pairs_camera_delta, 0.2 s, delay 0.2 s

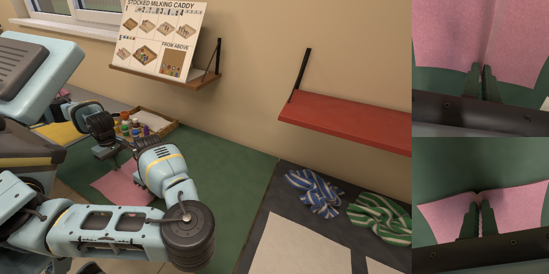R -195 195 713, -10 79 60, -53 47 -71, 7. L -371 124 804, 2 84 54, -55 46 -70, 6. Base. Camera 607, 5 -82 -57

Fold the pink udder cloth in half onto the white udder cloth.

R: position x=+2 y=-38 z=-27 rotation rx=+0.3 ry=-0.4 rz=+0.6 grip=+1 | L: position x=+3 y=-39 z=-27 rotation rx=-0.4 ry=+0.2 rz=-0.3 grip=+1
